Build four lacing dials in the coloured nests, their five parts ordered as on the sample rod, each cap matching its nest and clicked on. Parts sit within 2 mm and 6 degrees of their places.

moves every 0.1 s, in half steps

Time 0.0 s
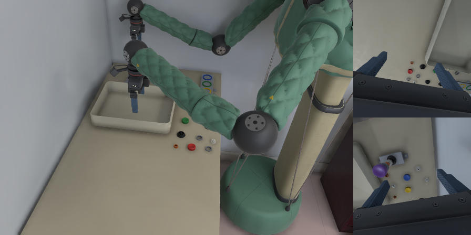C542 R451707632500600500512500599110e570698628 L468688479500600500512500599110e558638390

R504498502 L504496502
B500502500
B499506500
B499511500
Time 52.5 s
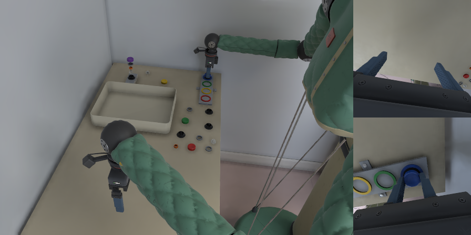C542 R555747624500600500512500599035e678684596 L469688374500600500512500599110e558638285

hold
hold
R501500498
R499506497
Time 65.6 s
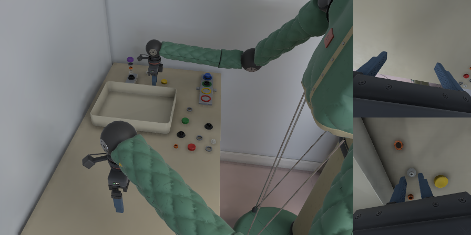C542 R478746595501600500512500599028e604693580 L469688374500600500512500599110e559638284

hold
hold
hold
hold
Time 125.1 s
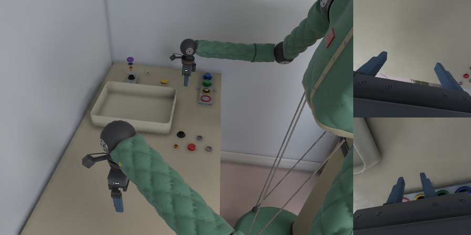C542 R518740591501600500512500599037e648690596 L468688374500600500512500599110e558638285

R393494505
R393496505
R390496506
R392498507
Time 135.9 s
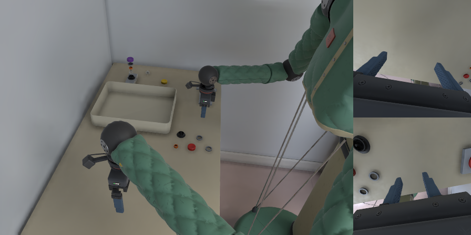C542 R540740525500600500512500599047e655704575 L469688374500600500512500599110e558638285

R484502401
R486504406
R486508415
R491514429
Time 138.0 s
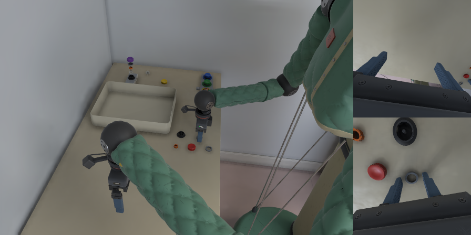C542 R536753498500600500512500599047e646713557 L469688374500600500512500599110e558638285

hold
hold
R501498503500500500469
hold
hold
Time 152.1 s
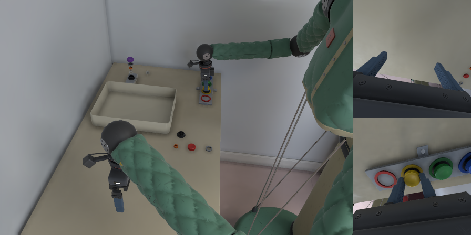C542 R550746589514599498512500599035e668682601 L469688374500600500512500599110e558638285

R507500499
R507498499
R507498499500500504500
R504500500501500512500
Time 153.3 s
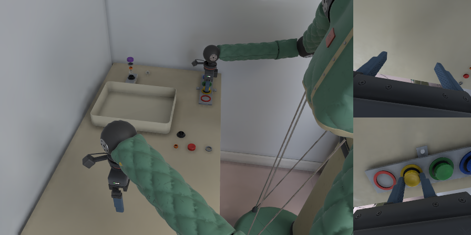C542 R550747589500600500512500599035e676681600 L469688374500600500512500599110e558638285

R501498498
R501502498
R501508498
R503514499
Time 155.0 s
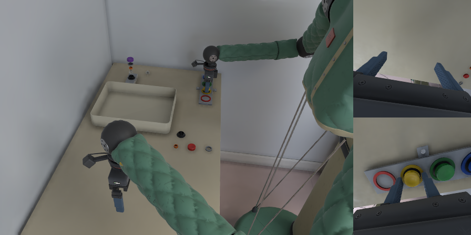C542 R550747589500600500512500599044e676681599 L469688374500600500512500599110e558638285

R499464493e490502502
R488466470
R476474444500500500503
R467482422
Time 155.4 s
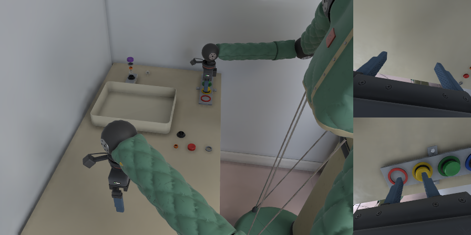C542 R548741583500600500512500599044e673683599 L469688374500600500512500599110e558638285

R462488410
R461492407
R461496407
R462496405
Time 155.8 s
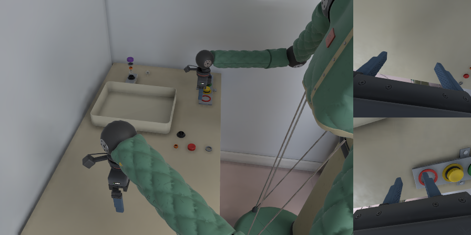C542 R538740560500600500512500599047e662692592 L469688374500600500512500599110e558638285

R463496406
R463498408
R461498407e433544441
R460498409
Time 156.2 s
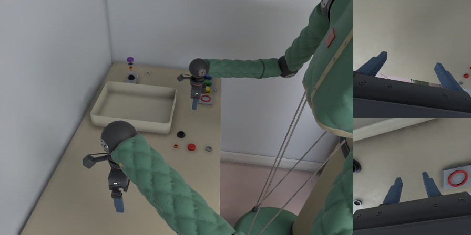C542 R530740540500600500512500599047e650701581 L469688374500600500512500599110e558638285

R460498409
R461500407
R462500405
R464502411
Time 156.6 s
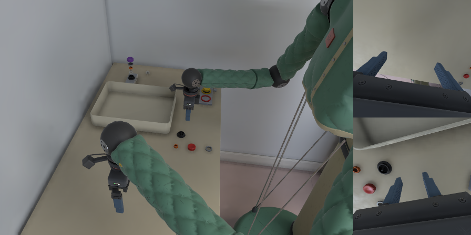C542 R521740519500600500512500599047e637708568 L469688374500600500512500599110e558638285

R463506413
R469510422
R474516438
R487520467
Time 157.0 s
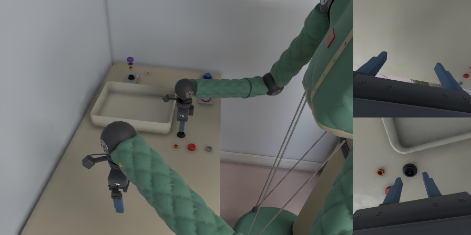C542 R514743503500600500512500599047e627712556 L469688374500600500512500599110e558638285

R498522490
R503512504
R503502504
hold
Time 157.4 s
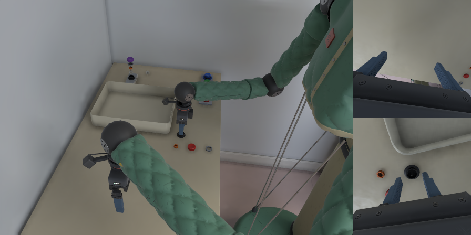C542 R514746503500600500512500599047e628712555 L469688374500600500512500599110e558638285

hold
hold
hold
hold
R503498504
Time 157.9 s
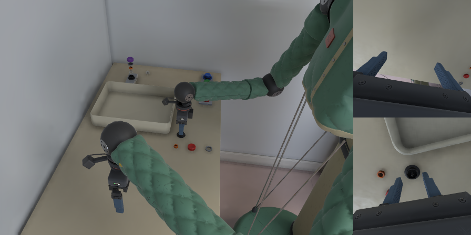C542 R514746503500600500512500599047e627712555 L469688374500600500512500599110e558638285

hold
hold
hold
R502514501
R502528501
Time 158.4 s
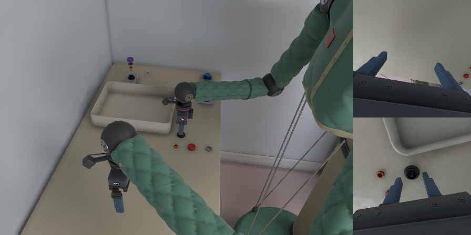C542 R514747503500600500512500599047e628712555 L469688374500600500512500599110e558638285

R504528502
R502518501
R502508501
hold
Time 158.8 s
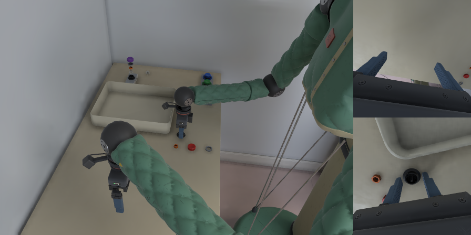C542 R514752503500600500512500599047e629713555 L469688374500600500512500599110e558638285

R502498501499500502468
hold
hold
hold
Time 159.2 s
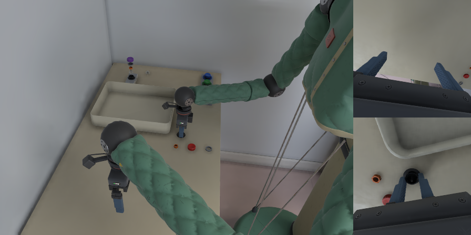C542 R514752503499600500512500599029e629713555 L469688374500600500512500599110e558638285

hold
hold
R504482502
R504466506
R513452524499500497500
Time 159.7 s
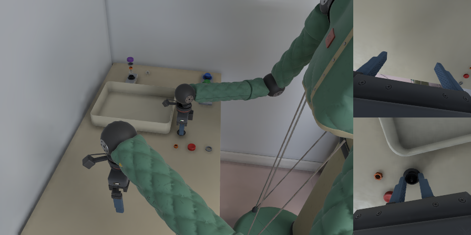C542 R514747504500600500512500599029e629712555 L469688374500600500512500599110e558638285

R524448547
R535458573500500496500
R544470593500500496500
R548480602500500496500
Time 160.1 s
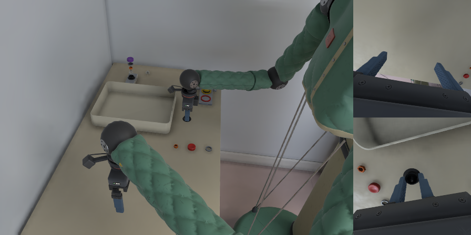C542 R522739521502600499512500599029e635709565 L469688374500600500512500599110e558638285

R548490602500500496500
R548494602500500496500
R546496601500500496500
R549500604500500496500
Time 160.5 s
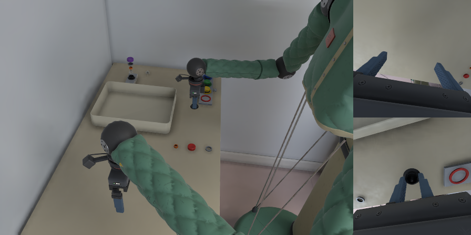C542 R532738543506600499512500599029e647702579 L469688374500600500512500599110e558638285

R547502599500500496500
R545502595500500496500
R540504586500500496500
R535506573500500496500
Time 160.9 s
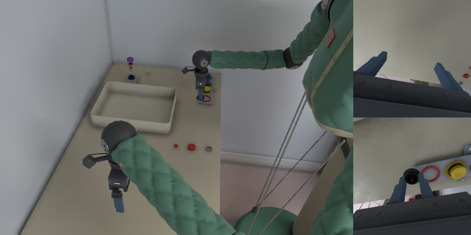C542 R540740563509600499512500599029e658693590 L469688374500600500512500599110e558638285

R531510564500500496500
R524514547500500496500
R519518534
R518518518
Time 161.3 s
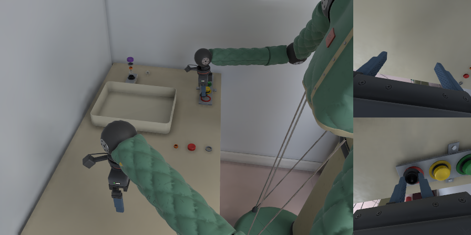C542 R545743572512599498512500599029e663689595 L469688374500600500512500599110e558638285

R516514503e506506492
R513506497
R505500498
hold
hold
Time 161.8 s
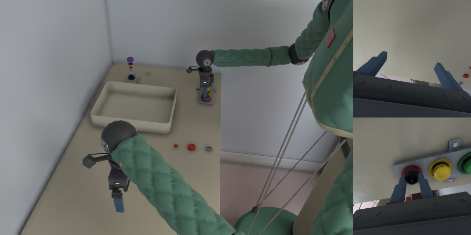C542 R547745572512599499512500599029e665689594 L469688374500600500512500599110e558638285

hold
hold
R503498499
R502498496
hold
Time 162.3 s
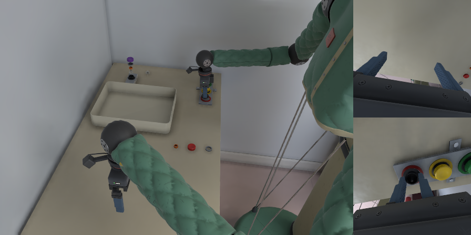C542 R547745572512599498512500599029e665689594 L469688374500600500512500599110e558638285

hold
R502498501
hold
R504500502
R506502501
R509504500
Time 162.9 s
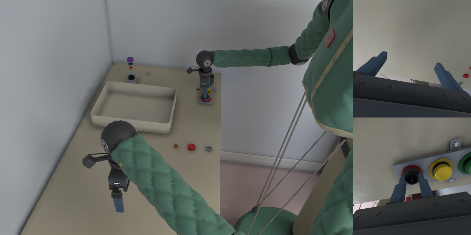C542 R547746572512599498512500599029e666689594 L469688374500600500512500599110e558638285

R512506499
R512506499
R507506499
R503506499
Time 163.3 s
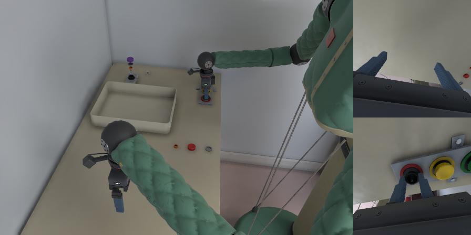C542 R549748572512599498512500599029e667689594 L469688374500600500512500599110e558638285

R500504500
R499500502
R499498502
R500498500
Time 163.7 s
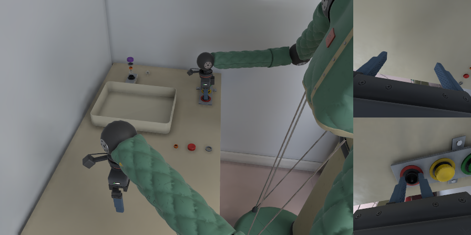C542 R548748572512599498512500599029e667689593 L469688374500600500512500599110e558638285

R500500500500500504500
R502502501501500512500
R503502499501500516500
R504502500503500517500
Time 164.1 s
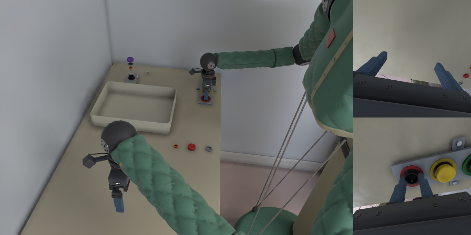C542 R548749572503600499512501599029e671689593 L469688374500600500512500599110e558638285

R504502500502500510500
hold
hold
R502498501500500500510
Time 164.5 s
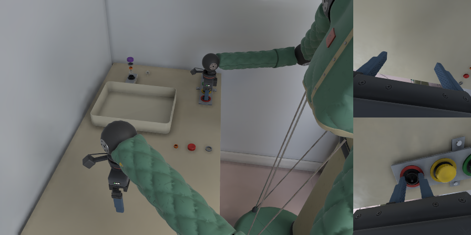C542 R548749572500600500512500599029e673689592 L469688374500600500512500599110e558638285

hold
hold
hold
hold
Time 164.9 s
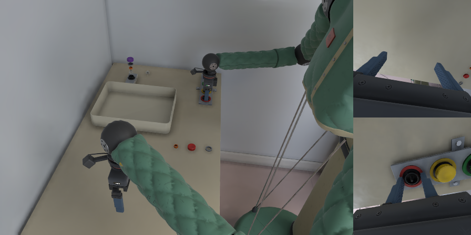C542 R548749572500600500512500599039e673689592 L469688374500600500512500599110e558638285

R503478499
R500456500
R480456517
R456468534500500500489
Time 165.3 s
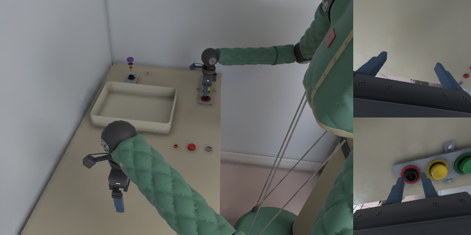C542 R545742574500600500512500599039e672687594 L469688374500600500512500599110e558638285

R436480549
R426490560
R423494562
R424494561
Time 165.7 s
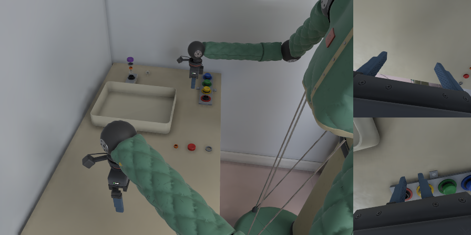C542 R531740585500600500512500599028e657687597 L469688374500600500512500599110e558638285

R424494561
R424494559
R424494559
R423496562
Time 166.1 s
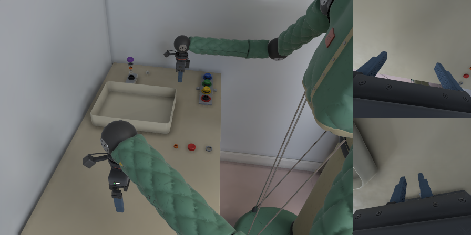C542 R513740598500600499512501599028e640686599 L469688374500600500512500599110e558638284

R423498562
R421496561
R424496561
R423496562
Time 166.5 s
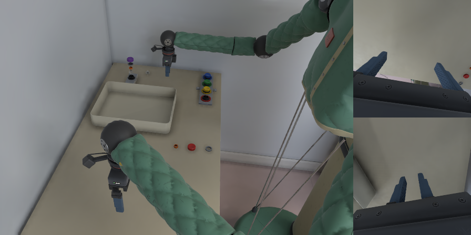C542 R493740614501600499512501599028e621683598 L469688374500600500512500599110e559638284

R424498561
R422498560
R422500560
R424502559
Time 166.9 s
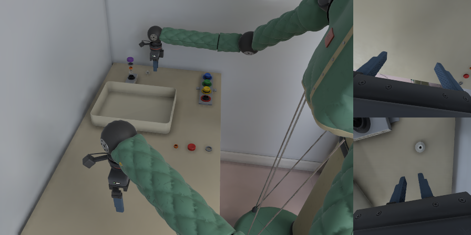C542 R475741627501600499512501599028e601678596 L469688374500600500512500599110e559638284

R432508552
R446514542
R467518526
R491518509
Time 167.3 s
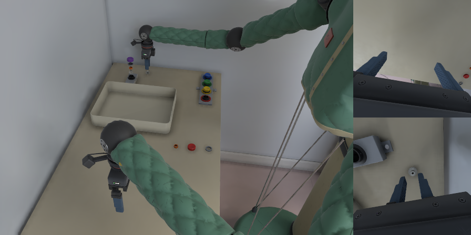C542 R465745635501600499512501599028e584671592 L468688374500600500512500599110e559638284

R504514500
hold
hold
hold
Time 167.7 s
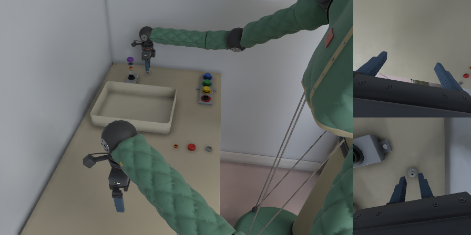C542 R465746635500600500511500599028e584672591 L469688374500600500512500599110e559638284

R500510500
R500522500
R503522499
R503512499
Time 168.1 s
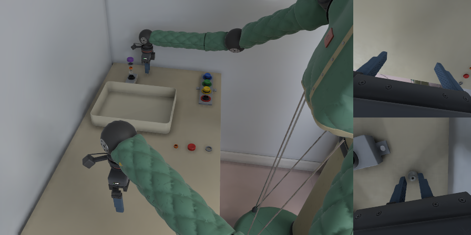C542 R465750634500600500511500599028e582672590 L469688374500600500512500599110e559638284

R504504502
hold
hold
R503496499499500502472
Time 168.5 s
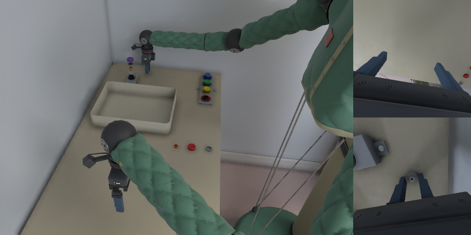C542 R465751635500600500511500599028e582672590 L469688374500600500512500599110e559638284

hold
hold
hold
hold
hold
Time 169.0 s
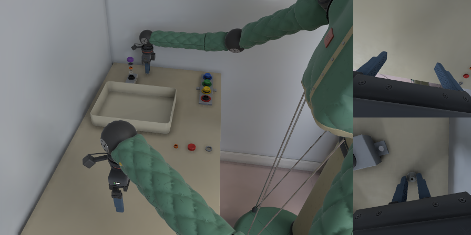C542 R465751635500600499511501599012e582672590 L469688374500600500512500599110e559638284

hold
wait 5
R504496497
hold
hold
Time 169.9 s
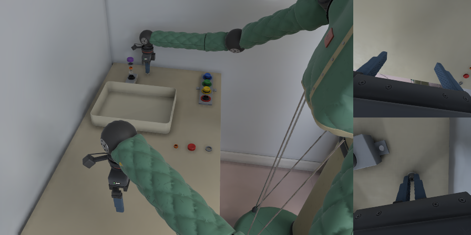C542 R465751635499600499511501599011e582672590 L469688374500600500512500599110e559638284

hold
R503480499
R506464496
R520448487
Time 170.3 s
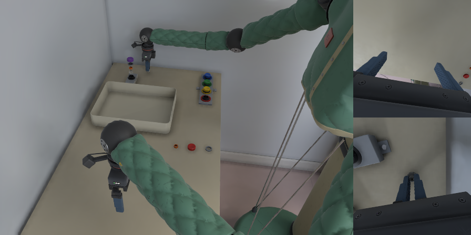C542 R466747634499600500512501599011e584672591 L469688374500600500512500599110e559638284

R536442473
R557450457500500500500
R574464445
R582478438
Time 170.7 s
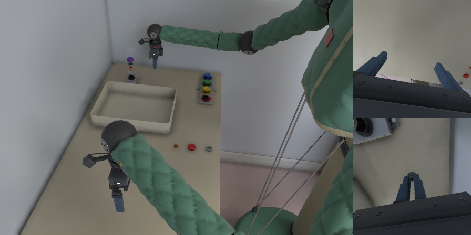C542 R476738626499600500511500599011e601677597 L469688374500600500512500599110e559638284

R583484436
R583490436
R583494436
R584498434
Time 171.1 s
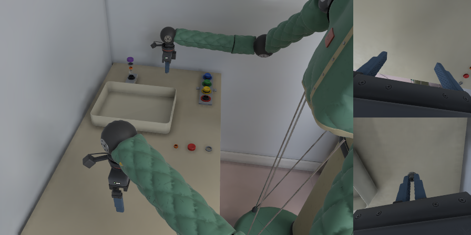C542 R496735611499600500511500599011e621683599 L469688374500600500512500599110e559638284

R584500434
R585500435
R585498435
R584498434
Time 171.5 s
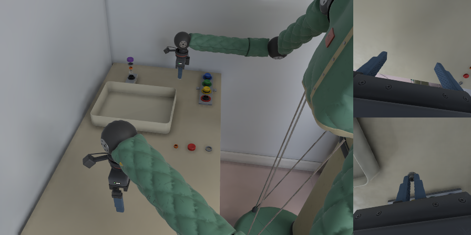C542 R515735597499600500511500599011e640685600 L469688374500600500512500599110e559638284

R586502433
R583502436e563512486
R582502438e562512483
R576502441
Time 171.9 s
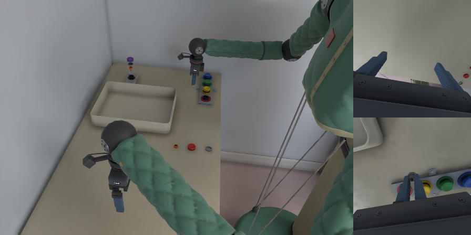C542 R531736585499600500512500599011e657687598 L469688374500600500512500599110e558638284

R568502447
R560504454
R552504461
R542508469
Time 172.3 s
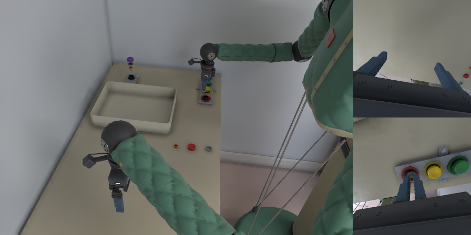C542 R545737574499600500512500599011e669686596 L469688374500600500512500599110e558638285

R531512477
R520518487
R506518496
R503512499
